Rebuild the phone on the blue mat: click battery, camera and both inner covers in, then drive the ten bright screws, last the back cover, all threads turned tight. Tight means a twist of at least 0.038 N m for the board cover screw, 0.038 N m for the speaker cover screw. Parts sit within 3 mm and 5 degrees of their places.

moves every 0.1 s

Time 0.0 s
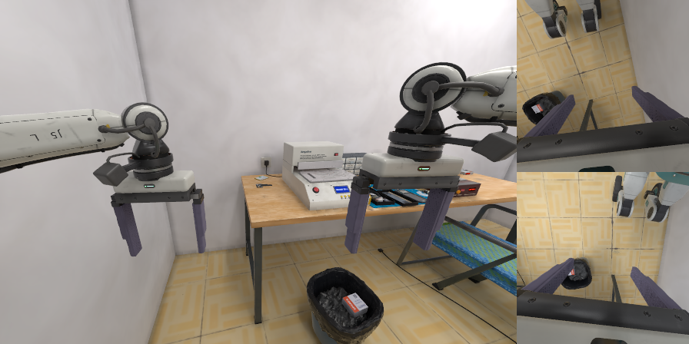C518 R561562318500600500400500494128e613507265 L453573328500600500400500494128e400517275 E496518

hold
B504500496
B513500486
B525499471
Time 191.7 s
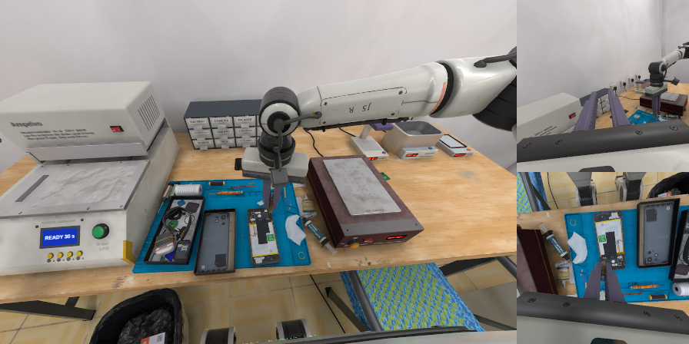C546 R509604315500600500404500527009e582522303 L410535300561499579579500439024e382515176 E495546

R501502500500560500500e498492498
R500502500500560500500
R500502499500560500500
R500500499500559501500e498491498
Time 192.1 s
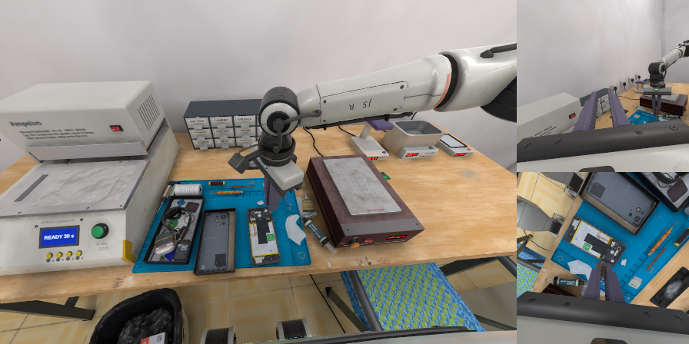C546 R509604315501600500462500592009e581518302 L410535300561499579579500439024e382514176 E495546

R500500499500558501500
R499500500500558500500
R499500500500558500500e496490497
R500500500500559501500
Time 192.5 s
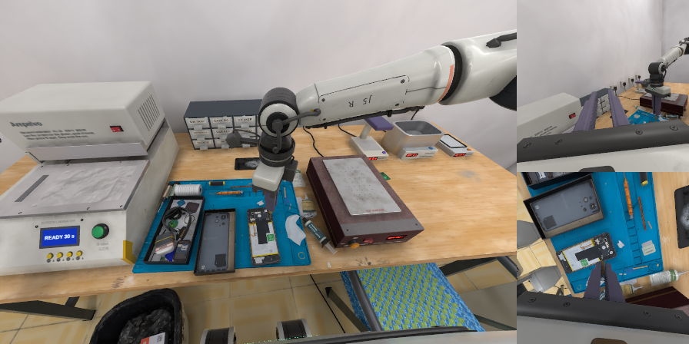C546 R509604315501600500548500588009e579514301 L410535300561499579579500439024e382514176 E495546

R500500499500559501500
R499500500500558500500e495487496
R499500500500558500500
R499500500500558500500
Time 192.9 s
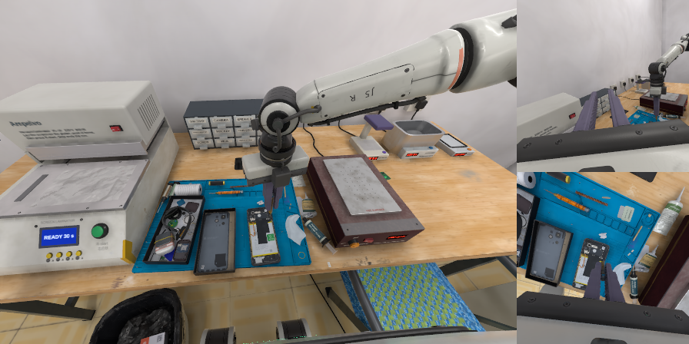C546 R509604315500600500598500518009e578509299 L410535300561499579579500439024e382514176 E495546

R500500500500558500500
R500500500500559500500
R500500500500559500500e491484494
R500500500500558500500
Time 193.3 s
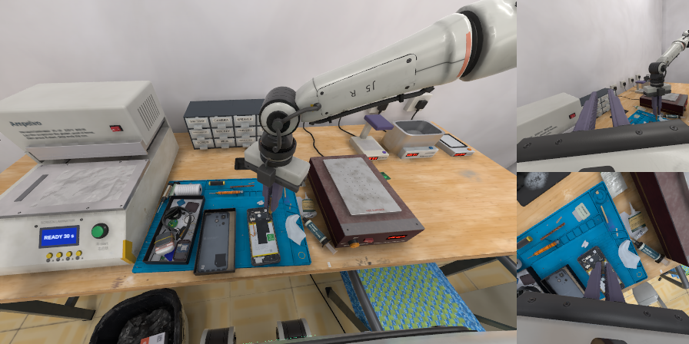C546 R509604314500600500582500443009e575503297 L410535300561499579579500439024e382514176 E495546

R500500500500554500500
R500500500500534500500
hold
hold
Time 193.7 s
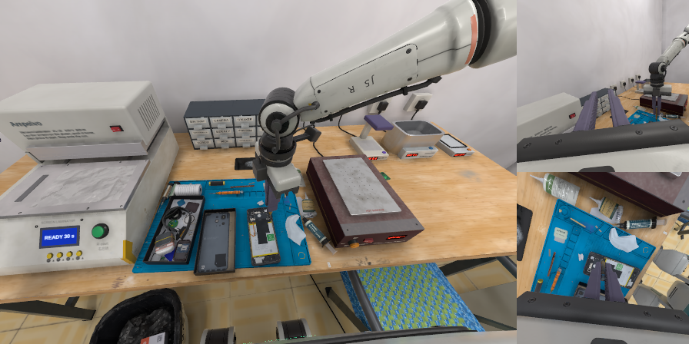C546 R509604315500600500533500406009e572500295 L410535300561499579579500439024e382514176 E495546

hold
R500498500500500500500
R500496500
R500493500
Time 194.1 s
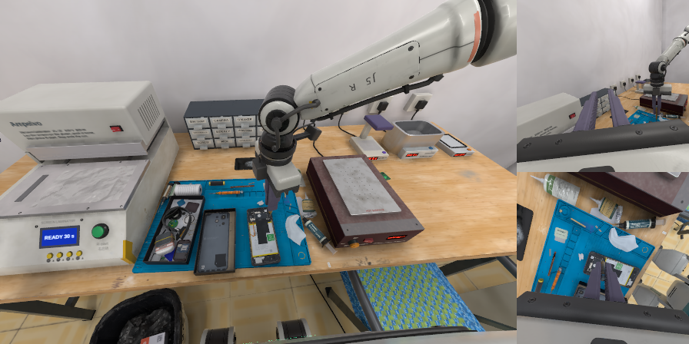C546 R509603314500600500533500406009e573499295 L410535300561499579579500439024e382514176 E495546

R500493501
R500494501
hold
R500499500
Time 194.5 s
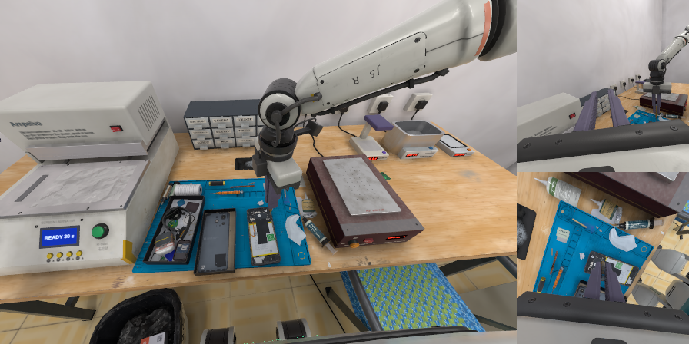C546 R509601315500600500533500406009e573498295 L410535300561499579579500439024e382514176 E495546

hold
hold
R500500500500477500500
R500499500500453500500
R500500500500445500500
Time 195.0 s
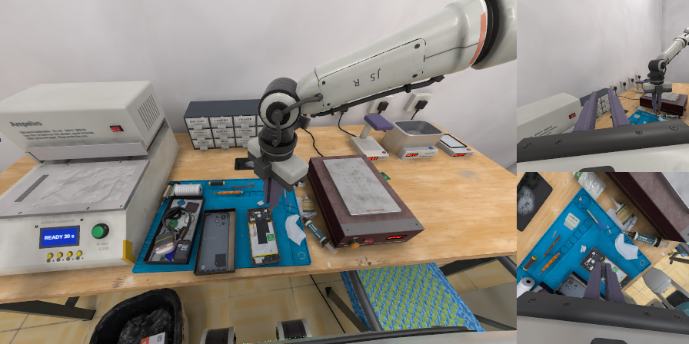C546 R509600315500600500571500430009e575501296 L410535300561499579579500439024e382514176 E495546

R500500500500445500500
R500500500500445500500e506512505
R500500500500445500500
R500500501500445500500
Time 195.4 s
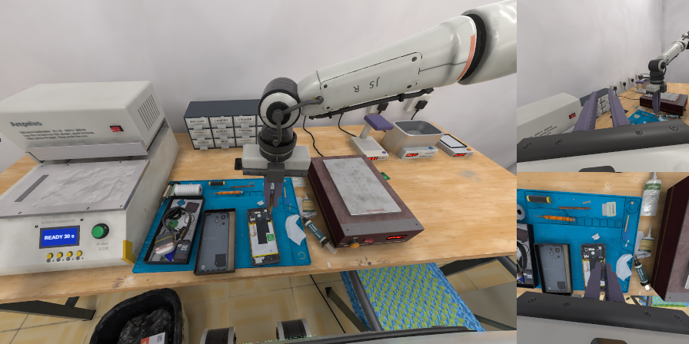C546 R509600315500600500600500507009e578507299 L410535300561499579579500439024e382514176 E495546

R500500501500445500500
R500500500500445501500e505510503
R500500500500446501500
R501500500500451500500
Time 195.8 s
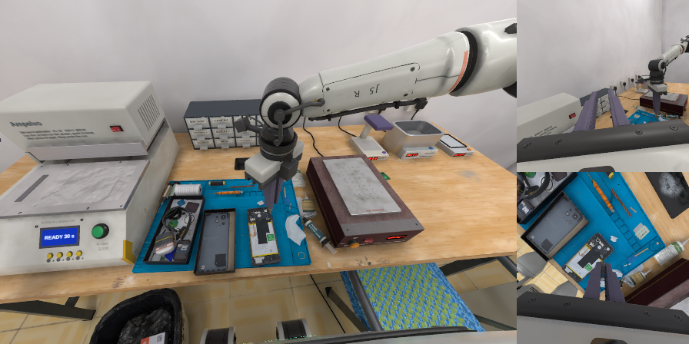C546 R509600315500600500563500578009e580512300 L410535300561499579579500439024e382514176 E495546

R500500500500459500500
R500500500500471500500
R500500500500483500500
R500500500500492500500
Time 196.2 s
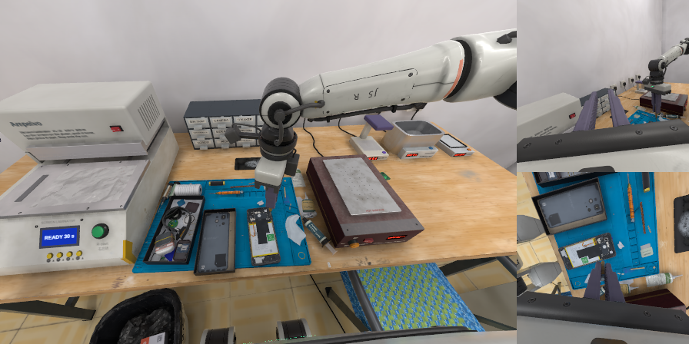C546 R509600315500600500529500596009e581515301 L410535300561499579579500439024e382514176 E495546

hold
hold
R500500501500477500500e500501500
R500500501500453500500
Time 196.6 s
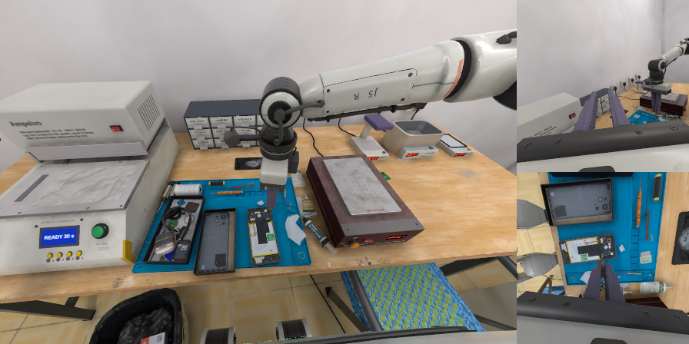C546 R509600315500600500515500599009e581515301 L410535300561499579579500439024e382514176 E495546

R500500500500445500500
R500500500500445500500
R499500501500445500500e500506502
R499500501500445500500
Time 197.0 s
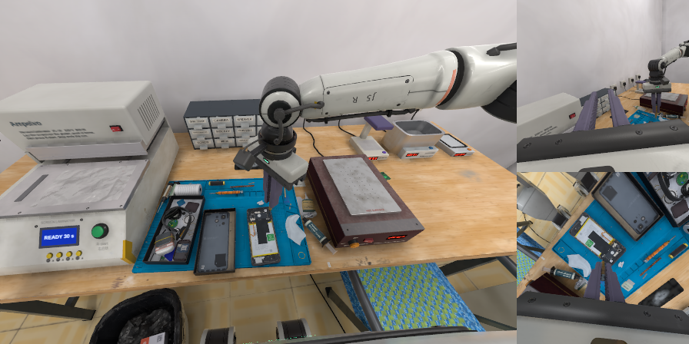C546 R509600315500600500429500570009e582519302 L410535300561499579579500439024e382514176 E495546

R500501500500445500500
R500501500500445500500
R499500500500445500500e501504501
R500499501500446500500
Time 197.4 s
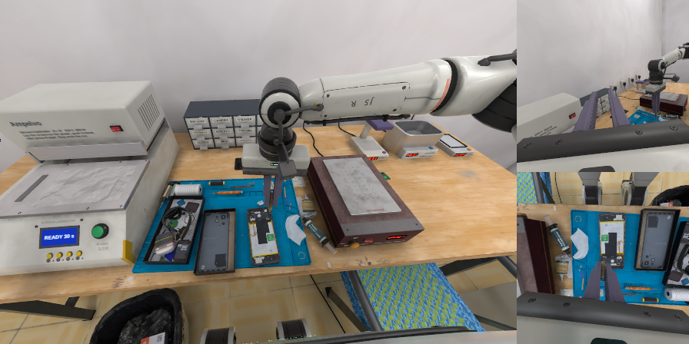C546 R509601315500600500400500504009e582522303 L410535300561499579579500439024e382514176 E495546

R500499500500451500500
R500500500500459500500
R499500500501471500500
R499500500501482500500
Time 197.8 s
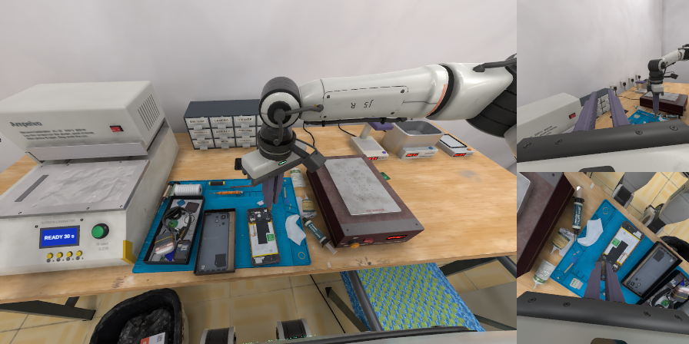C546 R509600315500600500418500443009e583525303 L410535300561499579579500439024e382514176 E495546

R500501500500491500500
hold
R500500500
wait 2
R500503499
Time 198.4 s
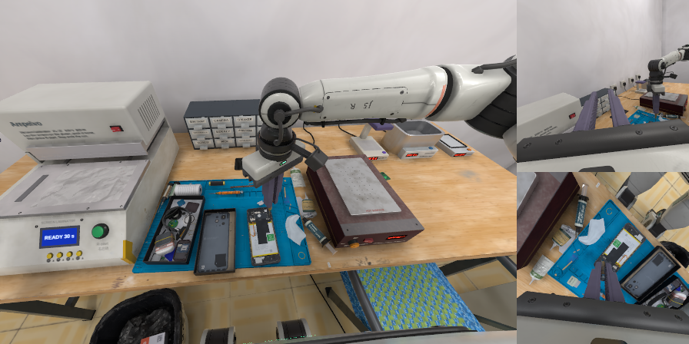C546 R509601315500600500421500439009e583525303 L410535300561499579579500439024e382514176 E495546

R500506498
R501506498
R501504499
R500502500
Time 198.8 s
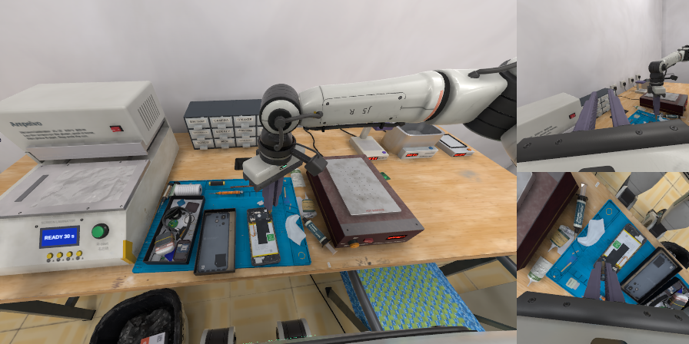C546 R509603315500600500421500439009e583526303 L410535300561499579579500439024e382514176 E495546

R500501500
R500501500
hold
hold
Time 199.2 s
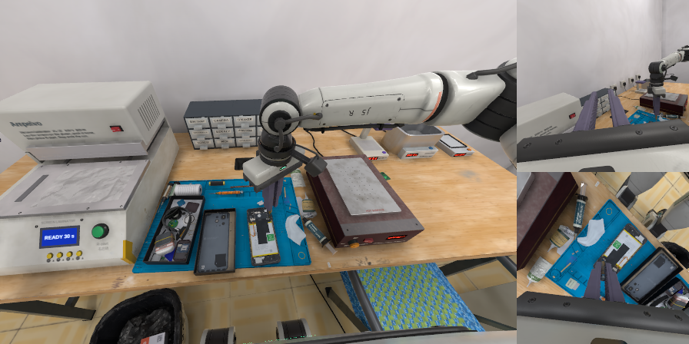C546 R509603315500600500421500439009e583526304 L410535300561499579579500439024e382514176 E495546

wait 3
R500501500
R500502500500504500500
R500502500500525500500e497496500
R500502500500547500500
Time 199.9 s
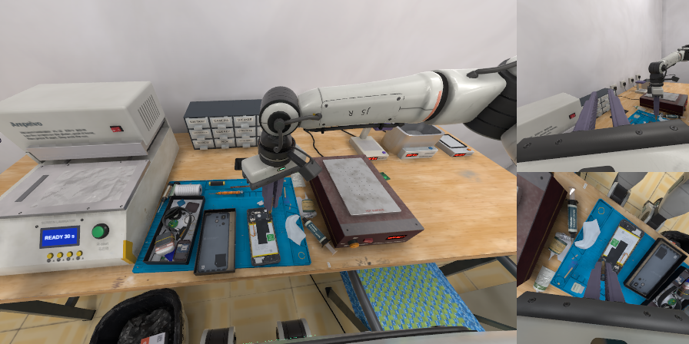C546 R509604315500600500408500461009e583526304 L410535300561499579579500439024e382515176 E495546

R500502500500557500500
R501502500499559500500e498494499
R501502500499559500500
R501502500500559500500
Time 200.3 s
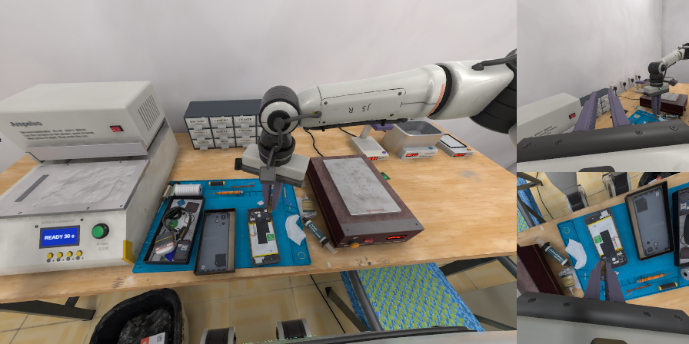C546 R509603315500600500412500547009e582523303 L410535300561499579579500439024e382514176 E495546

R500502499500559500500e498493499
R500502499500559500500
R501502500500559500500
R501502500500559500500e498492498
